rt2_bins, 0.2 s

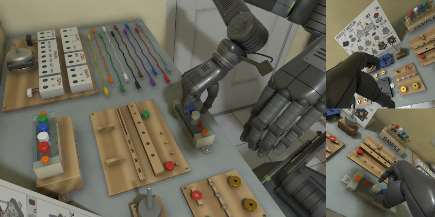R 498 -213 66, 5 0 -100, 98 -17 5, 17, tips 15 24 124, 15 69 126, 6 43 66, -10 42 57, -22 41 53. L 531 12 240, 0 0 -100, -100 0 0, 96, tips 15 12 123, 21 -106 124, 4 -106 125, -13 -107 122, -28 -104 102. Camera 825 158 517, -39 -63 -67, -86 51 2

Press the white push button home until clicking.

0 128 128 128 128 128 128 210 128 128 128 128 128 128 128 129 129 128 127 131 129 126 131 128 128 128 128 128 128 0 128 128 128 128 128 128 128 128 128 128 128 128 128 128 128
